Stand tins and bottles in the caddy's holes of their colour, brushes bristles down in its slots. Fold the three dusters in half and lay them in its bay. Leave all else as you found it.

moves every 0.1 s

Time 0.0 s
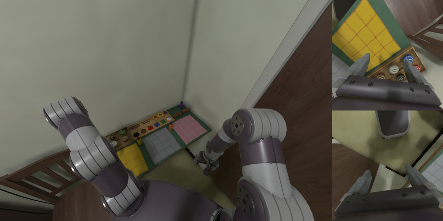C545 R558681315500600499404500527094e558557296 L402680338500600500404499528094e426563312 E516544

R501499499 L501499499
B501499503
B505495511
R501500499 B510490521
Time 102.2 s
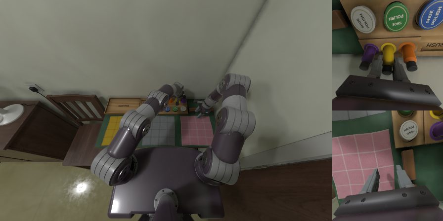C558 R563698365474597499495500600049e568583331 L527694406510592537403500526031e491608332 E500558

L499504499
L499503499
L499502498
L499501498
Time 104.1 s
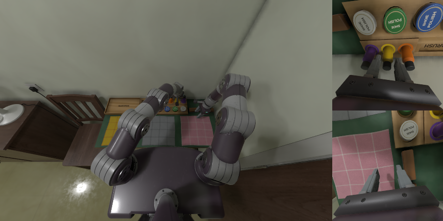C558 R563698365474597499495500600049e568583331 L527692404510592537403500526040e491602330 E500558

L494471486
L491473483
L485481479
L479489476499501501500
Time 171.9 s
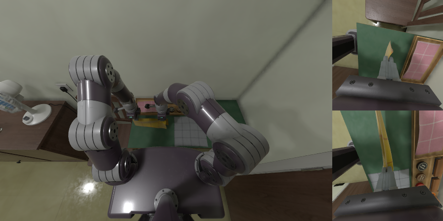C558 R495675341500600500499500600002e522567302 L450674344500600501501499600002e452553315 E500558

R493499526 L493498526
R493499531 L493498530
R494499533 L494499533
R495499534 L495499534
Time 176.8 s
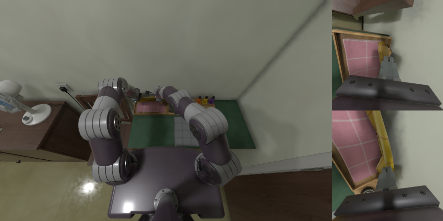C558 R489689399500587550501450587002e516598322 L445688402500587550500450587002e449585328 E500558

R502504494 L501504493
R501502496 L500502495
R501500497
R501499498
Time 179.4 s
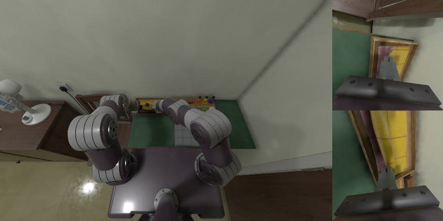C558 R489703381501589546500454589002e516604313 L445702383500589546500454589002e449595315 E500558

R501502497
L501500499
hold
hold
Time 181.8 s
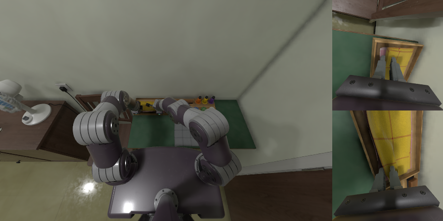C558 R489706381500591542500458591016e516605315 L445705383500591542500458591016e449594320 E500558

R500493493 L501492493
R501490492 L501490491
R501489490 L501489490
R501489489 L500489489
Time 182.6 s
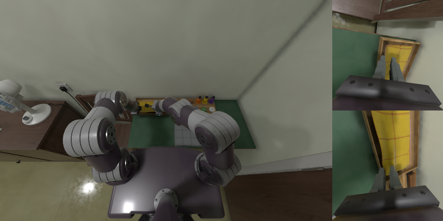C558 R489698375500591542500458591016e517598310 L445697377500591542501458591016e449588314 E500558

hold
hold
R501498497 L501497498
R502497495499500500500 L502496496
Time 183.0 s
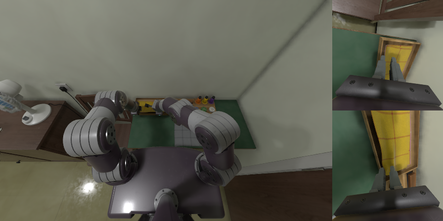C558 R489698374500591542500458591016e517597310 L445697376500591542500458591016e449587314 E500558

R505495492498500500500 L505495492498500500500
R507492489497500500500 L507493488496500500500
R510489483494500500500 L510490483494500500500
R512488478491500500504 L512487479492500500504
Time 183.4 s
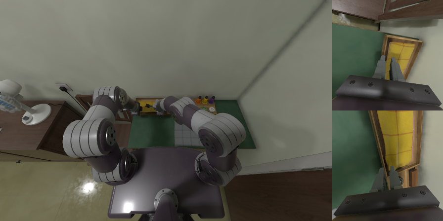C558 R492696369500593537500463593016e519592309 L448694372500593537500463593016e451581316 E500558

R512487477490500500500 L513487477490500500500
R512488478490500500500 L512488479490500500500
R512489480490500500500 L511489480490500500500
R508493486493500500500 L508494485493500500500
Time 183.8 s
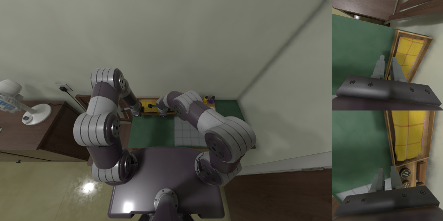C558 R497690360500597523500477597020e521582308 L453689363500597523500477597020e453568325 E500558

hold
L501499497
hold
hold
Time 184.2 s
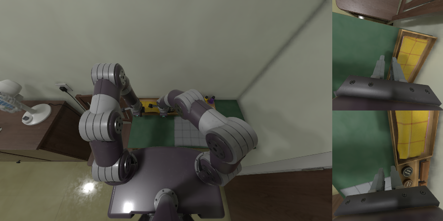C558 R497690359500598520500480598020e522581308 L454688361500598521500479598020e454567326 E500558

R501499499
hold
R503498497499500500504 L503499497499500500504
R513494486493500500500 L513494486493500500500
R525490475487500500504e514484501 L524490475487500500505e516493488
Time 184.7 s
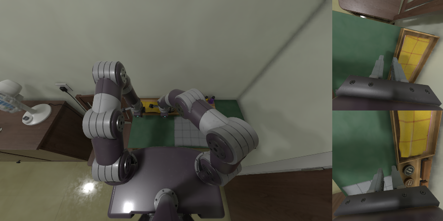C558 R500690356500599516500484599024e523580309 L456689359500599517500483599024e456566329 E500558

R533493473486500501500 L533494473486500500500e524494496
R538497476489500501505 L538497477486500502504
R541501484494500500500 L541499481488500504500
R542507489497500499504 L541505487494499504505
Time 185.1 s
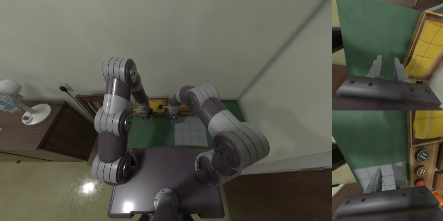C558 R515687347499600501500499600033e532574308 L471686350501600501501499600033e467563328 E500558

R542510492 L541508493
R541510493500500499505 L540509493500500500504
R541510492 L540509494
R542509492500499499503 L541510494501500499503
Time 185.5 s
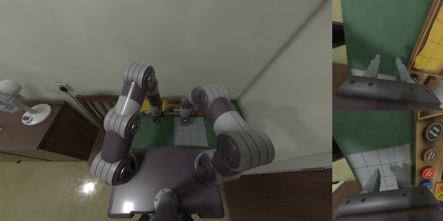C558 R533692344499600500500500600042e540575309 L489690347499600500500500600042e481567326 E500558

R543509493 L541510494
R543510493 L541510494
R542511492 L541510494
R540512492 L540511493
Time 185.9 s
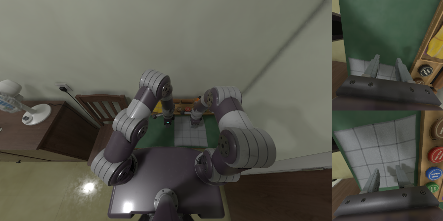C558 R549696342499600500500500600045e550577310 L504695344499600500500500600045e493573323 E500558

R537515491 L537514493
R533517492 L533516493
R528518492 L527517493
R523517492 L522517493
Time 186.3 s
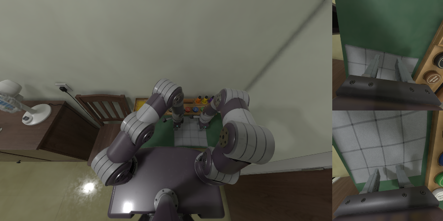C558 R564703339499600499500501600045e560583312 L520701341499600501500499600045e503581320 E500558

R516514493 L516514494
R511511495 L510510495
R506506497 L505506497
R503503498 L502503498
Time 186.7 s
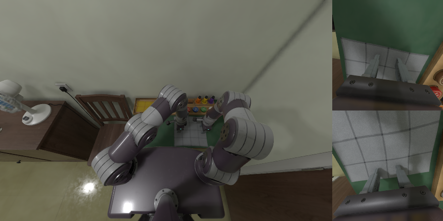C558 R571709336499600499500501600045e564587312 L526707339499600501500499600045e507587319 E500558

L501501499
hold
hold
hold
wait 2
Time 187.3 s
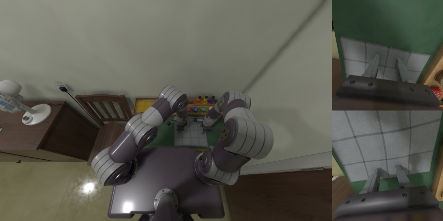C558 R571710336500600500500500600045e564587312 L527708339500600501500499600045e507587319 E500558

R497499499 L498499499
hold
L498499500
hold
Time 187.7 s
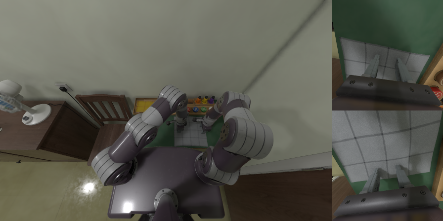C558 R571710336500600500500500600045e564587312 L526708339500600501500499600045e507587319 E500558

hold
R499500499 L500500499
R498501499 L500502498
R497502499 L500503498
R497503498 L500504498500501500500
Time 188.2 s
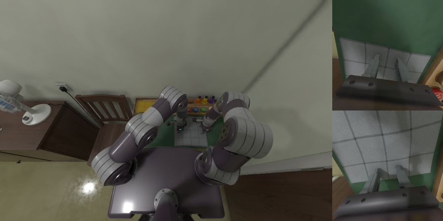C558 R570710336500600499500501600045e563588313 L527709339500600501500499600045e507588319 E500558

R498504499 L500505499
R499503499 L499504499
R499502499 L499503499
R499502499 L499503499
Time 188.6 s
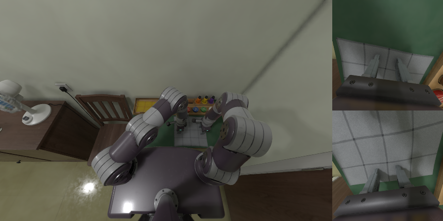C558 R570712336500600499500501600045e563589313 L527711339500600500501500600045e508590319 E500558

R499502499 L499502499
L499503499
hold
hold
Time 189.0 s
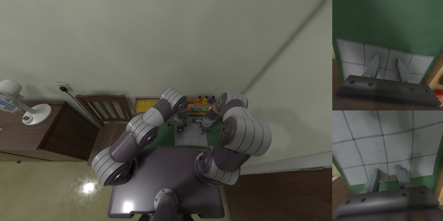C558 R570712337500600500500500600045e564590314 L527711339500600501501499600045e508590320 E500558

R499502499500500500493 L499503499500500500494
hold
hold
hold
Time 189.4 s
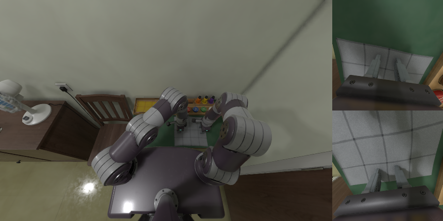C558 R570712337500600500500500600039e564590314 L527711339500600501501499600040e508590320 E500558

R499502499500500500495 L499503499500500500494
hold
hold
hold
R499502499500500500494 L499503499500500500494
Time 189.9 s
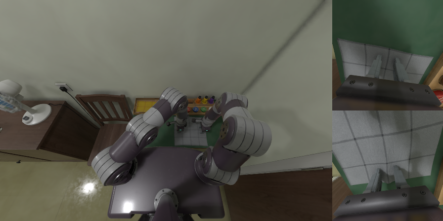C558 R570712337500600500500500600035e564590314 L527711339500600501501499600035e508590320 E500558

hold
hold
hold
R499502499500500500494 L499503499500500500494
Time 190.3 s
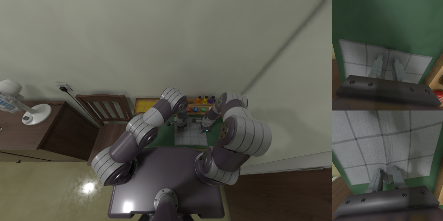C558 R570712337500600500500500600030e563590314 L527711339500600501501499600029e508590320 E500558

hold
hold
hold
R499502499500500500494 L499503500500499500495
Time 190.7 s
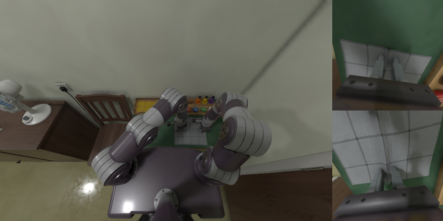C558 R570712337500600500500500600019e563589314 L527711339500600501501499600020e508590320 E500558

hold
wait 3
R499499500 L499500500
hold
hold
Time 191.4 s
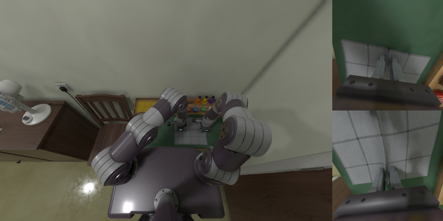C558 R570712336500600499500501600018e563589314 L527711339500600500500500600019e508590320 E500558

hold
hold
R500501499
R500502499500500500494 L499502499500500500493
hold
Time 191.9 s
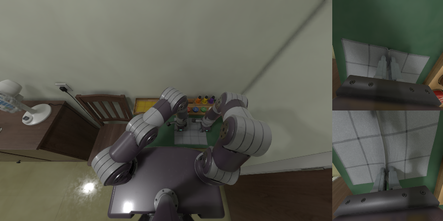C558 R570712337500600500500500600013e563589314 L527711339500600501500499600013e508590320 E500558

hold
hold
R499501499500500500495 L499502499500500500496
hold
